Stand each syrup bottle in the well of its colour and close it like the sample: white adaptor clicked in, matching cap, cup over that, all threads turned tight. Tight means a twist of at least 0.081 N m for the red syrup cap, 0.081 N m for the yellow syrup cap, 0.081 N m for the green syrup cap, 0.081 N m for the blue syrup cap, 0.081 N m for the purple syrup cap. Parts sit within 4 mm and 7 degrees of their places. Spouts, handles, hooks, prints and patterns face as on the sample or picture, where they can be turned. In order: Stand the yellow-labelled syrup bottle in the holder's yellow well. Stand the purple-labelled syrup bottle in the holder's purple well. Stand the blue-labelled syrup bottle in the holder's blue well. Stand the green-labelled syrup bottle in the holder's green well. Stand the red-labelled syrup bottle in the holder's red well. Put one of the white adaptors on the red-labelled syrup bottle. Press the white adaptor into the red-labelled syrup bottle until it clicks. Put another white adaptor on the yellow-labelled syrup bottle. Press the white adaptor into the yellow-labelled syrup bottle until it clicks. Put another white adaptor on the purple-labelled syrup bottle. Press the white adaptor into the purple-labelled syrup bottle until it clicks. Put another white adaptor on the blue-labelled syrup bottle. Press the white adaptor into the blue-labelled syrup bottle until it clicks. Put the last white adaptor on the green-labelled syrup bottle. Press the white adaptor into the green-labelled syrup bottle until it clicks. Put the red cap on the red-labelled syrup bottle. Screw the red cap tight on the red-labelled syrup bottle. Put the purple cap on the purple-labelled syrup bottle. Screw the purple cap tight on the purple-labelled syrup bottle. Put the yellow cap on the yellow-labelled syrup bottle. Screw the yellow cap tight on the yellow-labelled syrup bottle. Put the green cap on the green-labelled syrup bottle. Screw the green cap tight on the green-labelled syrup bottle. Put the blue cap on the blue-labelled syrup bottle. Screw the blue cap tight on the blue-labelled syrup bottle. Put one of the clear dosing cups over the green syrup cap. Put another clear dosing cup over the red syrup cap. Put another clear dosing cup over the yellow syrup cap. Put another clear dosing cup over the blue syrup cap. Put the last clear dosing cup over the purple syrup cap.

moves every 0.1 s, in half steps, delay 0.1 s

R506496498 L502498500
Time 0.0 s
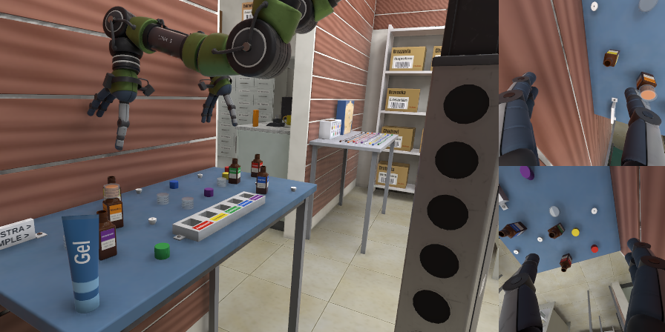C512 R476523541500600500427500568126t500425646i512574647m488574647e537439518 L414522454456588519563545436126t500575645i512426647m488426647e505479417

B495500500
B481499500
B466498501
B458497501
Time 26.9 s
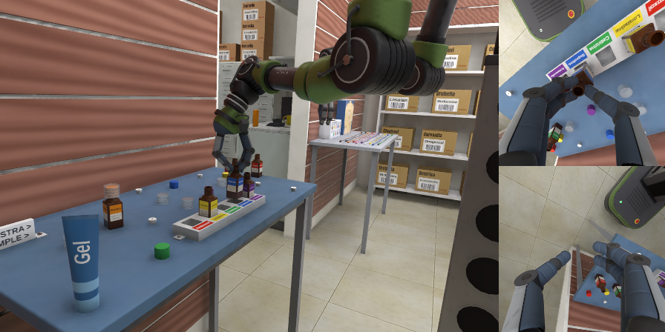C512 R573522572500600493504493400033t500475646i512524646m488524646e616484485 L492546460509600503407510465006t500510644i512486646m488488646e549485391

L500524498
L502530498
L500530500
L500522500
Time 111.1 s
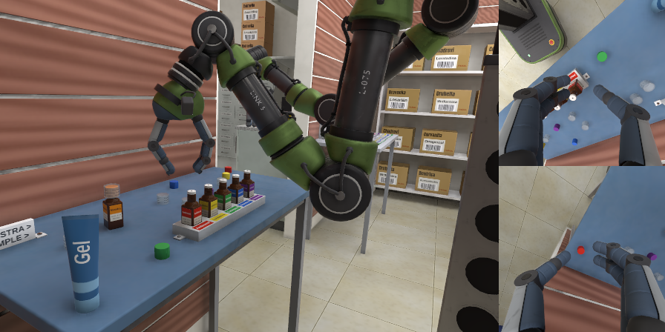C512 R500527566501600493510493401033t500474646i512524646m488524646e566508510 L469533401507600503405507470034t500526646i512475647m488475647e541538393

R424596492502496502500 L454478390498474500500
R446614496 L454478390498474500500
R466622497 L454476392498472502500
R482612499500498504500 L454476392498472502500
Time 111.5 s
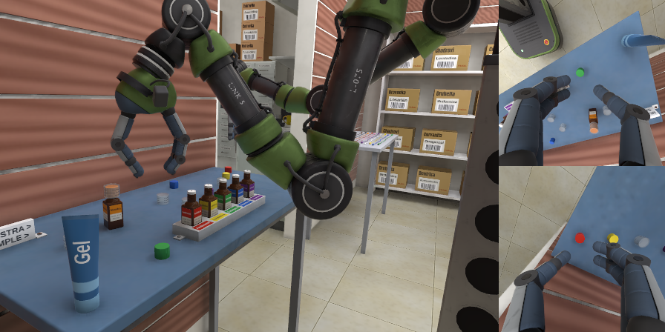C512 R485542564502600494512494401033t500474646i512524646m488524646e560503508 L461529382507600504411508455034t500526646i512475647m488475647e530537390

R494598500500496502500 L456476392498472502500
R500572500 L458478396500474500500
R502550500502498502500 L459478403500474500500
R502526500 L464482415498472500500
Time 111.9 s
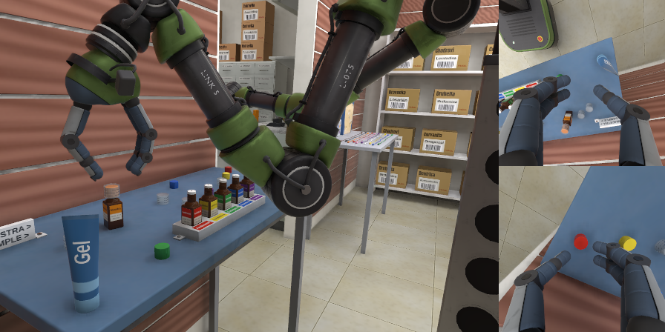C512 R482559564501600494514494401033t500474646i512524646m488524646e560503508 L452525363506600505420507441034t500526646i512475647m488475647e519533384

L471484430498474502500
L482488448498480502500
L489490465498486502500
L495494482
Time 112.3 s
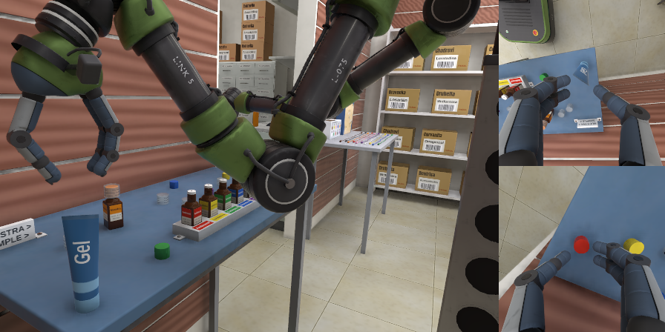C512 R482563564501600494514494401033t500474646i512524646m488524646e560503508 L447523351505600506429508430034t500526646i512475647m488475647e511530378

L499496492
L502498498500500500500
hold
hold
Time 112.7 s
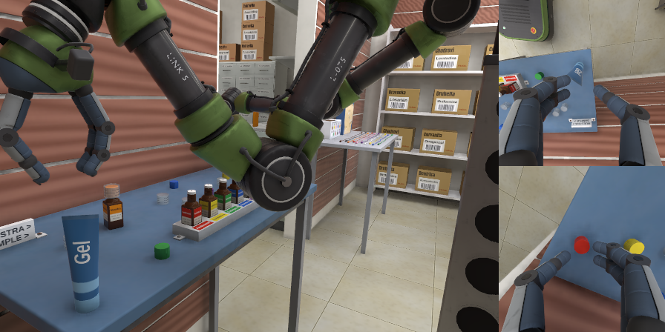C512 R482563564500600495514495401033t500474646i512524646m488524646e560503508 L445522348505600505432507427034t500526646i512475647m488475647e510529377

hold
hold
R504498500 L504498500
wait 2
R508502503 L504498500
R510508503
R510518503
R506526500
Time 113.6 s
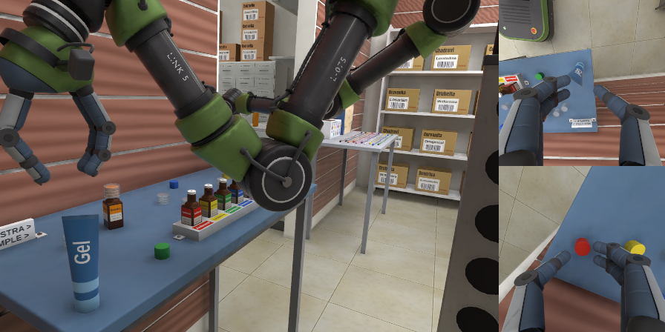C512 R483564565500600495514495401033t500474646i512524646m488524646e561504508 L446522348505600505432507427034t500526646i512475647m488475647e510529377

R504530500
R502526500t500505500i500496500m500496500
R502520500t500506500i500495500m500495500
R502512500
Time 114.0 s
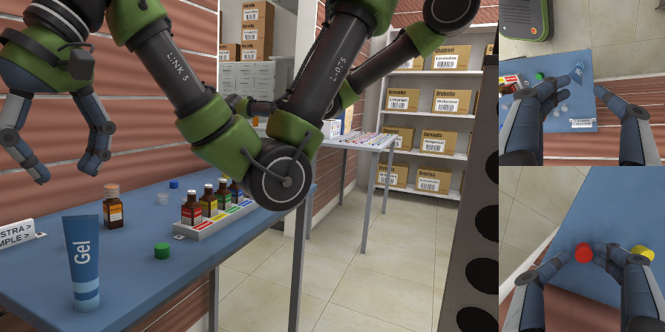C512 R483569565501600495514495401030t500476646i512523646m488523646e561504508 L446522348505600505432507427034t500526646i512475647m488475647e510529377

Rt500504500i500495500m500495500
Rt500505498i500497499m500497499
Rt500513495i500491497m500491497
Rt500520491i500486495m500485495
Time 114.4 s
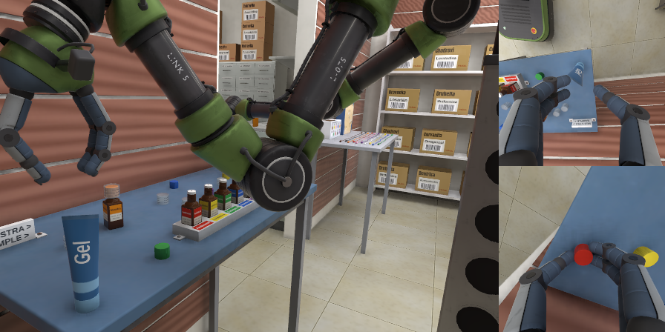C512 R483570565501600495514495401020t500481645i512518646m488519646e560503508 L446522348505600505432507427034t500526646i512475647m488475647e510529377

Ri500486495m500485495
R504496498
R504482496500496500500t500516493
R503468488500492500500t500515494
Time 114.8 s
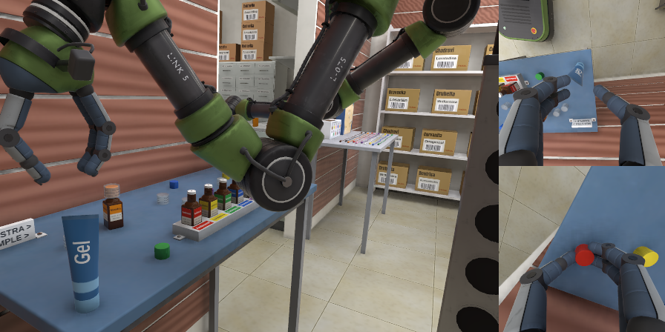C512 R483570565501600495514495401017t500484644i512517646m488519646e560504508 L446522348505600505432507427034t500526646i512475647m488475647e510529377

R501456464500482500500
R497454436500472500500
R493458405500464500500
R493464385500462500500
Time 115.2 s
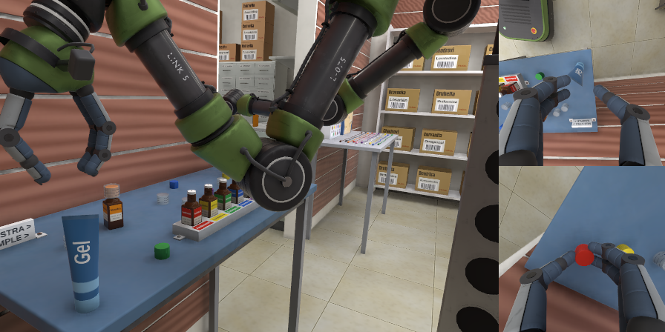C512 R482563558501600495526495403017t500484644i512517646m488519646e563508505 L446522348505600505432507427034t500526646i512475647m488475647e510529377

R492470373500462500500
R492474369500462500500
R492478367498462500500t500514495i500488496
R492480367498462500500
